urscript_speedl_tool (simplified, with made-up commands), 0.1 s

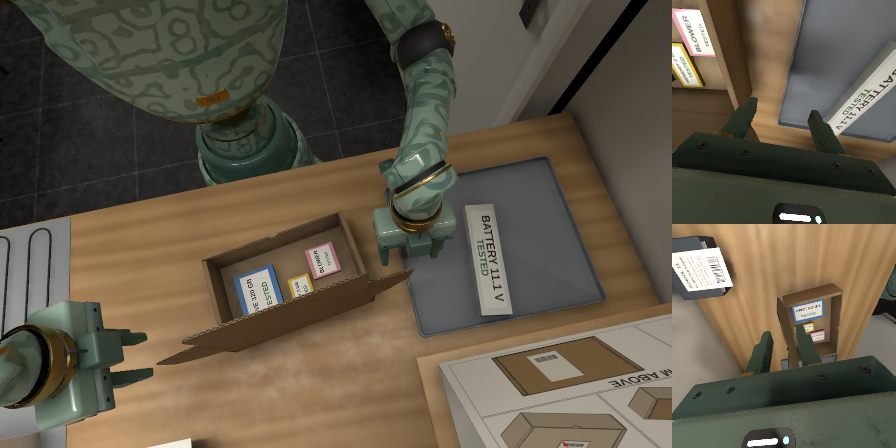R -273 509 13, 17 98 7, -33 -1 95, 33. L 82 667 179, 3 98 -21, 99 0 15, 72. Base. Camera 1578, -6 94 33, 100 6 0

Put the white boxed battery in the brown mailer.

right: speedl(in_tool([0.000, 0.000, 0.000, 0.00, 0.00, 0.00]), a=5)
right: rq_move(179)
left: speedl(in_tool([-0.009, 0.222, 0.016, 0.01, 0.01, 0.20]), a=5)
left: rq_move(89)
set_base([0.000, 0.000, 0.00])
